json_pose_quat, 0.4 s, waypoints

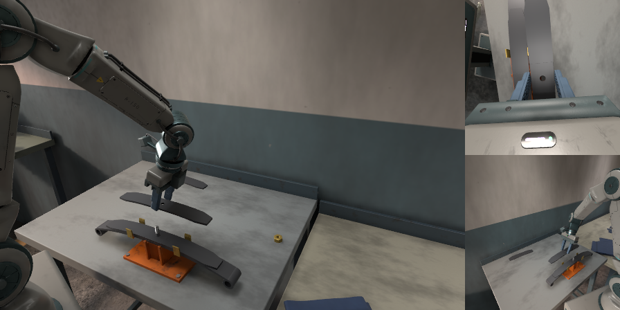R 432 68 146, -11 32 -94, 94 33 1, 42. Base. Camera 111 -562 575, 62 67 -41, 72 -69 -3
{"arm": {"position": [0.432, 0.068, 0.146], "rotation": [0.139, -0.570, -0.804, -0.102], "gripper": 0.042}, "base": [0.000, 0.000, 0.000]}

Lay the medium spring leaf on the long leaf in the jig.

{"arm": {"position": [0.388, 0.035, 0.140], "rotation": [0.138, -0.575, -0.800, -0.103], "gripper": 0.032}}
